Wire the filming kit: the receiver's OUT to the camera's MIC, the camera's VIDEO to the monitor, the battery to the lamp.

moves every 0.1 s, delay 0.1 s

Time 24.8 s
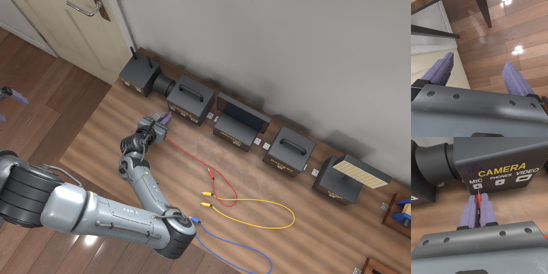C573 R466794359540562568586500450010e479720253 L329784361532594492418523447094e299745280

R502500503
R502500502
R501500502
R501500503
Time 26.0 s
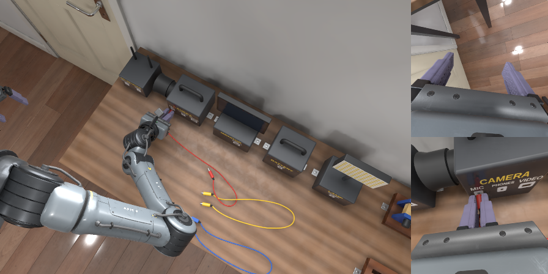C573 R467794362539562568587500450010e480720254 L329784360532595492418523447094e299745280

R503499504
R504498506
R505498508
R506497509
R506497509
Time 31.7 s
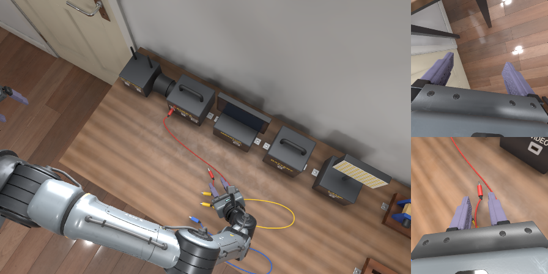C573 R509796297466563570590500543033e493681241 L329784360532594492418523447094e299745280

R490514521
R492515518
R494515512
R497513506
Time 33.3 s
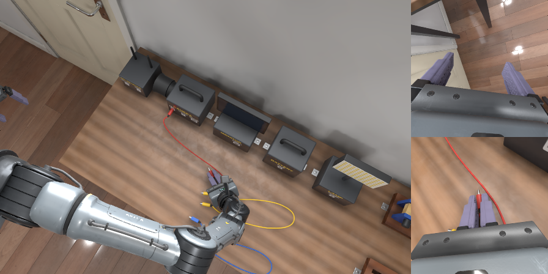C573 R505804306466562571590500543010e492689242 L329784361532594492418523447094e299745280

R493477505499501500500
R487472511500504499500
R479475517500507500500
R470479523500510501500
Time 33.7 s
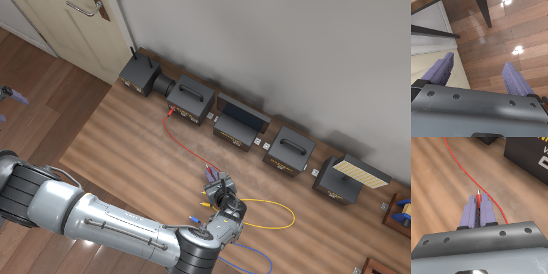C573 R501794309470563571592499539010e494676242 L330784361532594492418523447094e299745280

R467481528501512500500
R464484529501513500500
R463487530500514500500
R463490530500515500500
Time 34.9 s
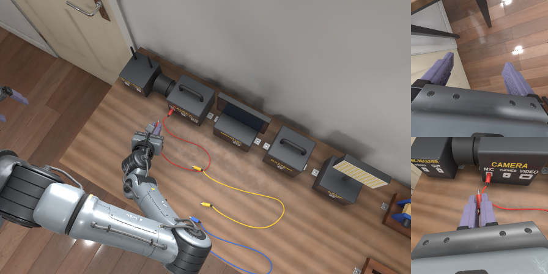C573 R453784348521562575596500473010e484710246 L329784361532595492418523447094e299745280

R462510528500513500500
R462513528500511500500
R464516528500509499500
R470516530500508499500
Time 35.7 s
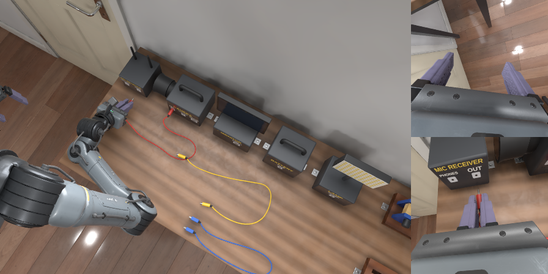C573 R430794374540563567586500449010e451745269 L329784361532595492418523447094e299745280

hold
hold
hold
R501499501
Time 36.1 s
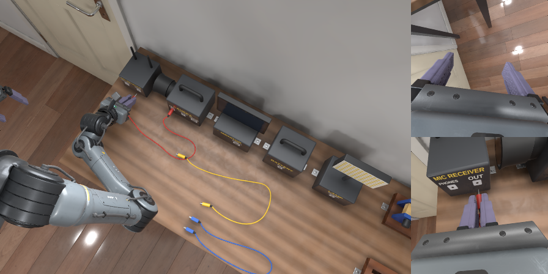C573 R432794376539563567586500450010e451744269 L329784361532594492418523447094e299745280

R501499503
R502499504
R502500504
R502500504
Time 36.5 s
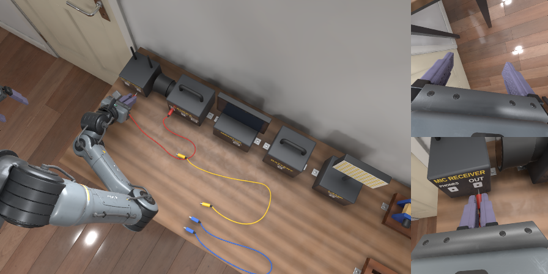C573 R432794377539563567586500450010e451744269 L329784361532594492418523447094e299745280

R502500504
R502500503
R502500503
hold
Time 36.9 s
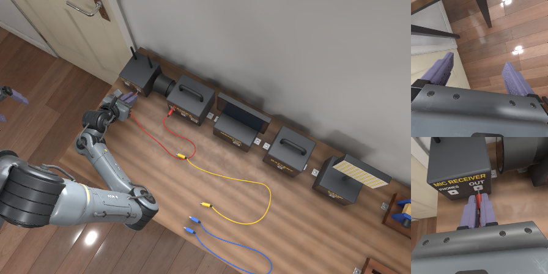C573 R433794379539563567586500450010e452744270 L329784361532594492418523447094e299745280

R501500502
R501500503
R502500503
R502499503
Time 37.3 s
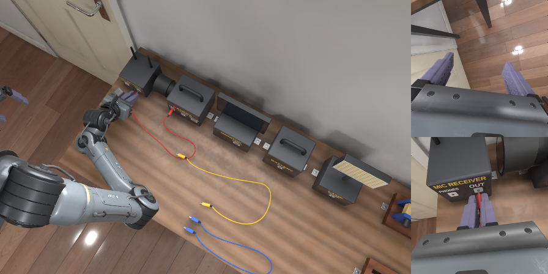C573 R434794380539563567586500450010e452744271 L329784361532594492418523447094e299745280

R502499504
R503499506
R503499506
R503499506
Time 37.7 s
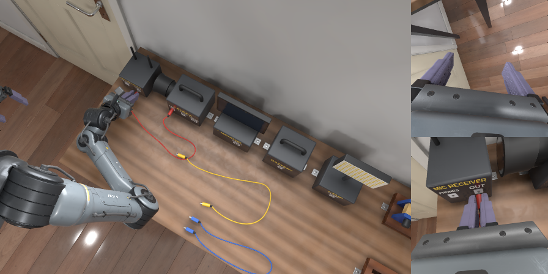C573 R434794380539563567586500450010e452744271 L329784360532594492418523447094e299745280

hold
hold
R503499505
R504498507
R505498508
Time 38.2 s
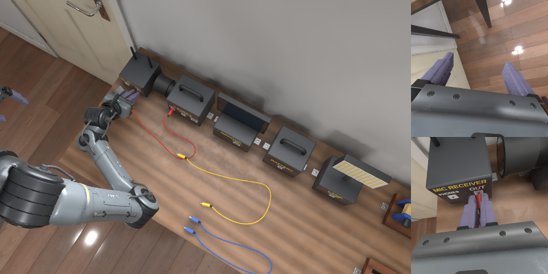C573 R434794381539563567586500450010e452744271 L329784360532594492418523447094e299745280

R505497510
R506497511
R507496512
R508496514
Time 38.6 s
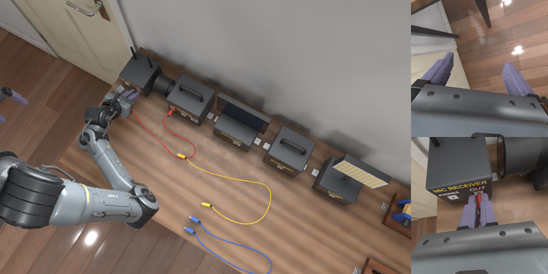C573 R434794381539564566586500450011e452744272 L329784360532595492418523447094e299745280

R509495515
hold
R508495514
R505496509
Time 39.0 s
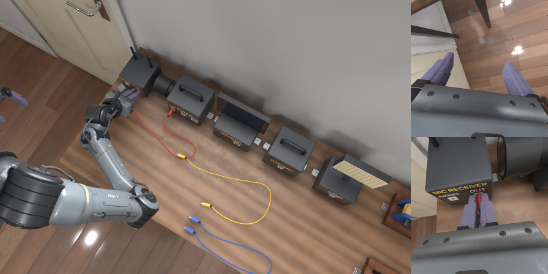C573 R435794382538565566586499450011e453744272 L329784360532595492418523447094e299745280

R503497506
R502498503
R500499501
hold
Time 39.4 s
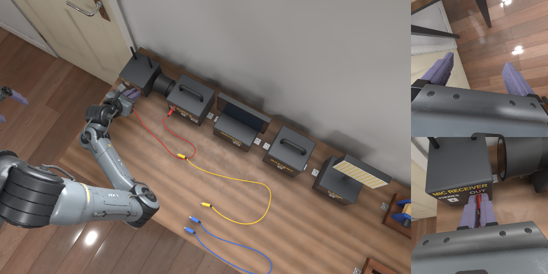C573 R435794382539564567586500450010e452744272 L329784361532594492418523447094e299745280

R500499501
hold
hold
R499499499
hold
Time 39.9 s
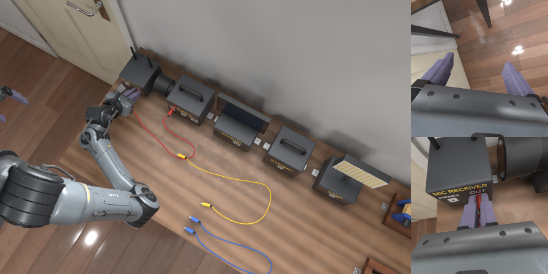C573 R435794382539563567586500450010e452744272 L329784361532594492418523447094e299745280

R499500498
hold
hold
R499500498500500500515
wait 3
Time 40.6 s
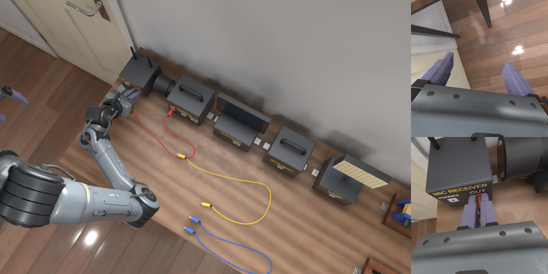C573 R435794382539563567586500450016e452744272 L329784361532594492418523447094e299745280

hold
R500500500
hold
hold
R495491491
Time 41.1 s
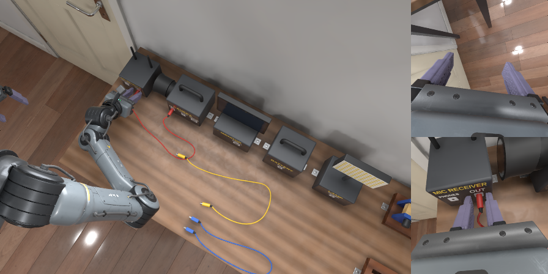C573 R435794382539563567586500450025e452744272 L329784361532594492418523447094e299745280

R491483482
R493482475500498500500
R500483472500495500508
R512486467499492500500
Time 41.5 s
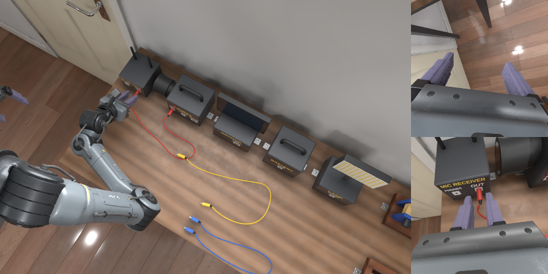C573 R432787373537563568588500452025e457741265 L329784361532594492418523447094e299745280

R520490464499489500500
R524492461499486500500
R525493459499484500500
R525495458499483501500
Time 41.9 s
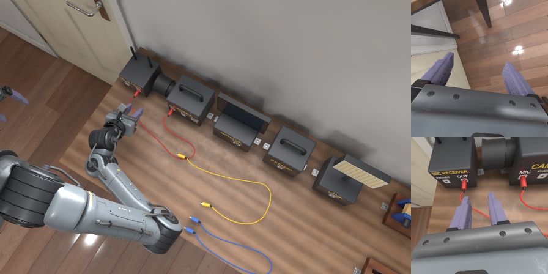C573 R441782357525564573595499468033e479719248 L329784361532594492418523447094e299745280

R524497457499482501500
R524498457498482501500
R524498458498482501500
R525498459499482500500
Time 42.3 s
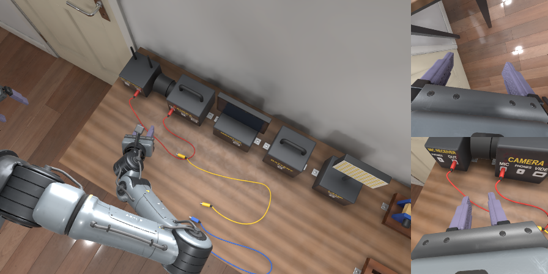C573 R451781338504565576600500495033e493686242 L329784361532594492418523447094e299745280

R524500459499482500500
R523500460498482500500
R523500460498482500500
R523501459499482500500
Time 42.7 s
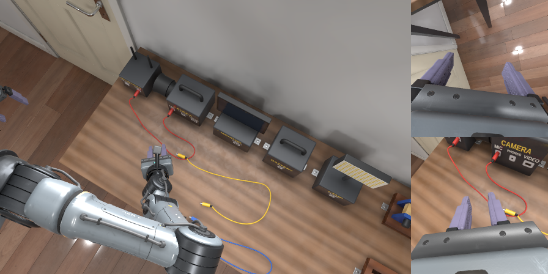C573 R461780320484567572598500522033e495665243 L329784361532594492418523447094e299745280

R524502458499482500500
R524503457499482499500
R525504456499483499500
R525505456499484500500
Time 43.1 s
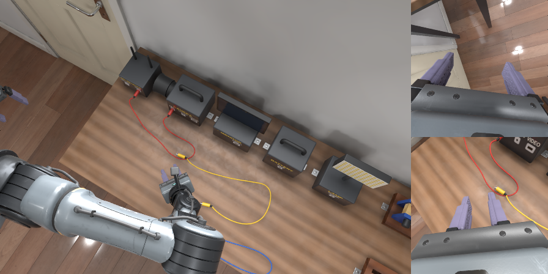C573 R472781300466569564588499548033e495657245 L329784361532594492418523447094e299745280

R526507456499485500500
R526509456499486499500
R525510456499487499500
R525512457499488500500
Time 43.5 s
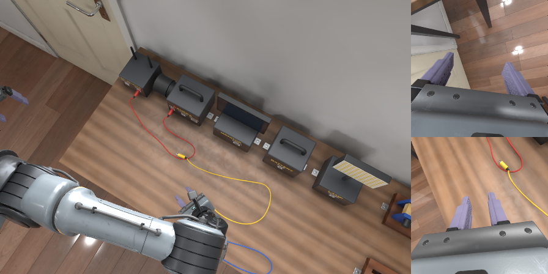C573 R484785280453570554575500566033e495659244 L329784361532594492418523447094e299745280

R525514459499490500500
R522513465499493499500
R516510473500494499500
R509506485
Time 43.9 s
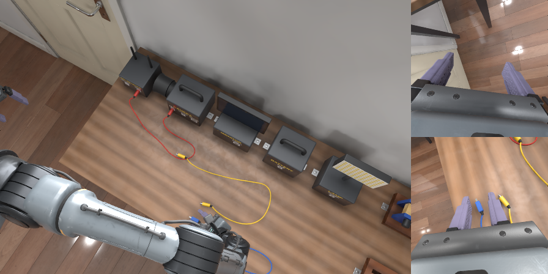C573 R494790264446571546565500576033e495668242 L329784361532594492418523447094e299745280

hold
hold
hold
R494505506499501500491
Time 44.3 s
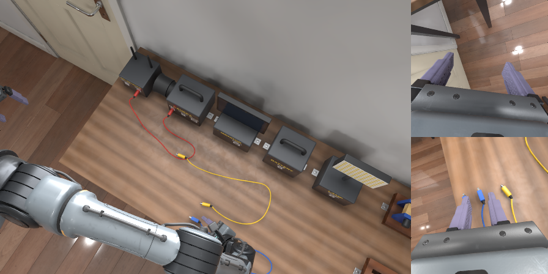C573 R495791261446571545564500577033e495669241 L329784361532594492418523447094e299745280

R488511511500502500500
R486515512500502500500
R488516510500502500500
R492514507
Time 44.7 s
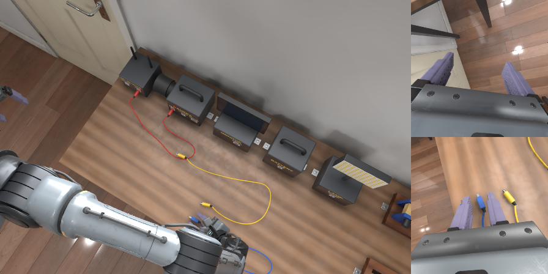C573 R490797266447571547566500575024e494672241 L329784361532594492418523447094e299745280

R496511504
R499506502
hold
R500500499
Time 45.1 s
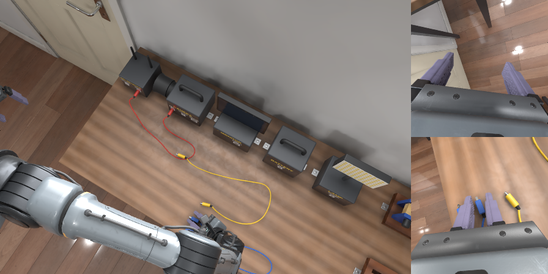C573 R489800267447571547566500575024e494675240 L329784361532594492418523447094e299745280

hold
hold
hold
R500500500500500500483
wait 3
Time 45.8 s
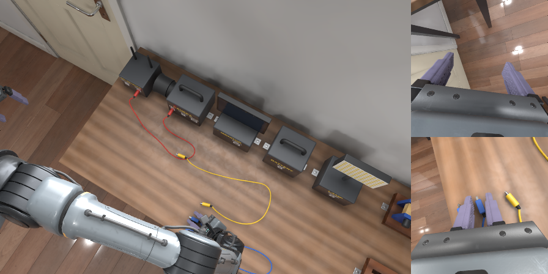C573 R489800267447571547566500575019e494675240 L329784361532594492418523447094e299745280

hold
hold
hold
R500500500500500500496
R500500500500500500504
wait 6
R501487502500501500500
R502476505500503500500
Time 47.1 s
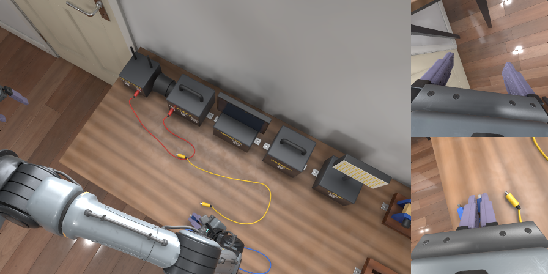C573 R489799267447571547566500575011e494673241 L329784361532594492418523447094e299745280

R506474512500508500500
R508479519500514500500
R510483523500517500500
R512487524500518500500
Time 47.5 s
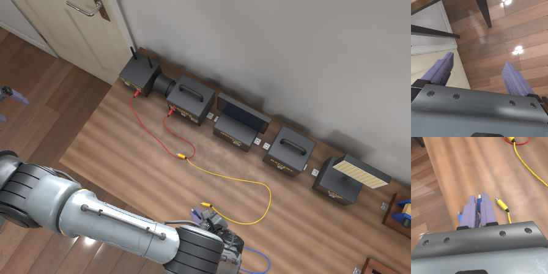C573 R492789273455571554577500564011e495663243 L329784361532594492418523447094e299745280

R512491523501518500500
R511493522501518500500
R510495521500518500500
R511496521500518500500
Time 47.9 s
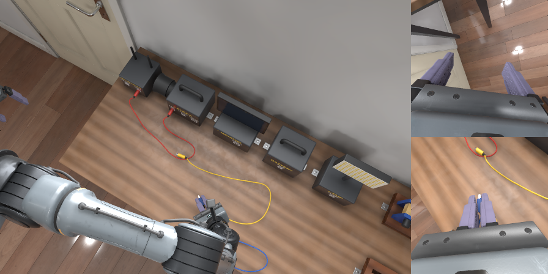C573 R497785283472571565592500540011e495661243 L329784361532594492418523447094e299745280

R510497519500518500500
R510499519500518500500
R511500519500518500500
R510500519500518500500
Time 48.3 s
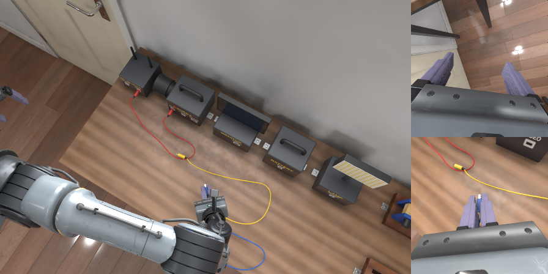C573 R502784292490571570599500514011e495660243 L329784361532594492418523447094e299745280

R510501519500518499500
R511502519500518499500
R511504520500518500500
R512505520500517500500
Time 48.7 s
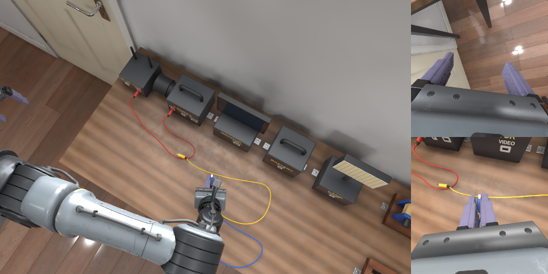C573 R506785301510571570599500486011e495662243 L329784361532595492418523447094e299745280

R512508522500517500500
R513513524500518500500
R514520526500517500500
R513525526500515500500
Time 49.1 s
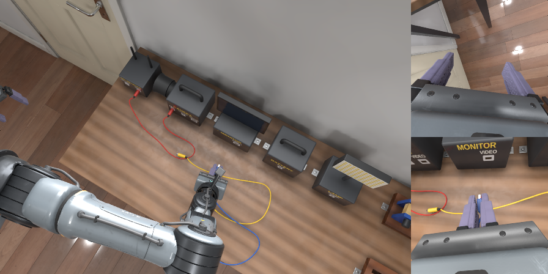C573 R512790311528571565592500460011e495671242 L329784361532595492418523447094e299745280

R508524517500509500500
R503520506499504499500
R501511500
R500503500500500500500
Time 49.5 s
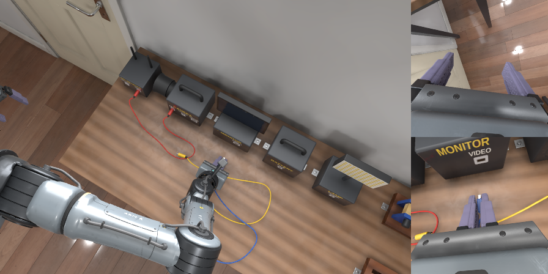C573 R515799317536571561586499449011e494681242 L329784361532595492418523447094e299745280

hold
hold
R501501499504500507506
R502501498507500513500
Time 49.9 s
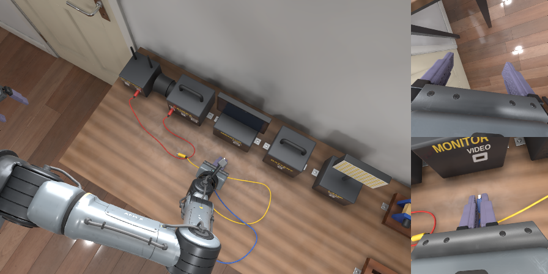C573 R515800317535571561586501449011e494681242 L329784361532594492418523447094e299745280

R504500497508499515500
R503500497509500515500
R503501498509500515500
R503501498509500515500
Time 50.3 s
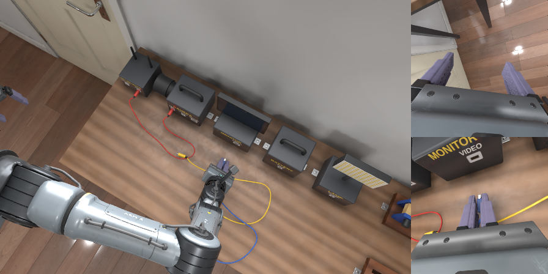C573 R517800316519568571583527451011e494682242 L329784361532594492418523447094e299745280

R504501498509500515500
R504502499509500515500
R503502499508500515500
R503503499508500515500
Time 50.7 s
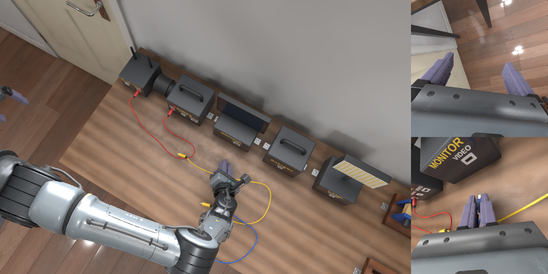C573 R518800315503560580574553457011e492689242 L329784361532594492418523447094e299745280

R503503499508501514500
R503503498508501514500
R503504499509500515500
R503504499508500514510
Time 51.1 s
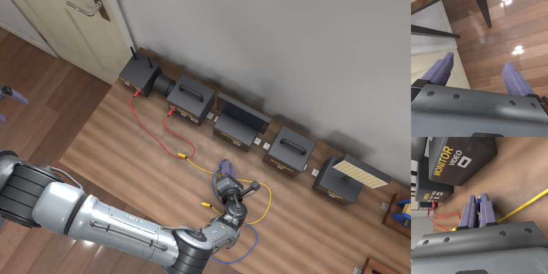C573 R520801314491548587559573466011e487702242 L329784361532594492418523447094e299745280

R501504499504501508500
R501503499500501501500
R502502500497502493500e507488502
R504504498494503485500
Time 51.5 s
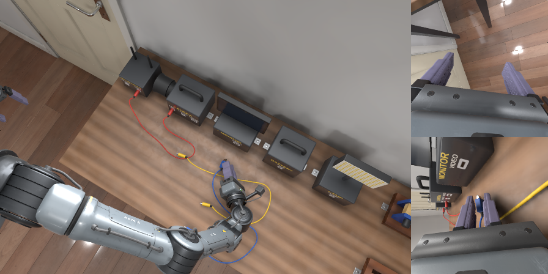C573 R520801314486542590552580471019e486705243 L329784361532594492418523447094e299745280

R505504498492504482495
R506503497491504481500
R508502496492504481500
R507502496492503481500
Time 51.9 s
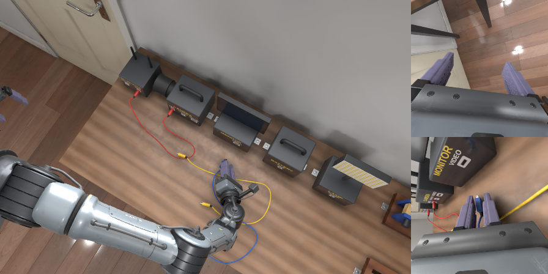C573 R520801314501551586567563461019e490695242 L329784361532595492418523447094e299745280

R503501497492502481500
R499501498493502482500
R500500499494502483500
R500500499494501484509
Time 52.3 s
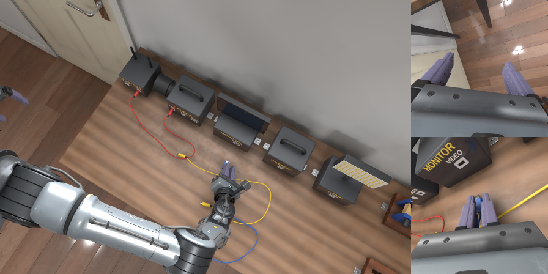C573 R521802313519557580580538453014e492689242 L329784361532594492418523447094e299745280

R499501499496500490500
hold
hold
hold
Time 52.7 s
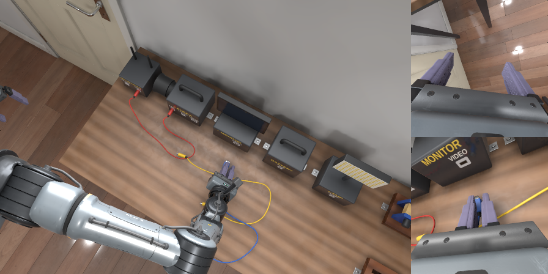C573 R521801312527558577584526451022e492689241 L329784361532594492418523447094e299745280

hold
R499501500500500499500
R495501502499501495500
R491501504497501491500
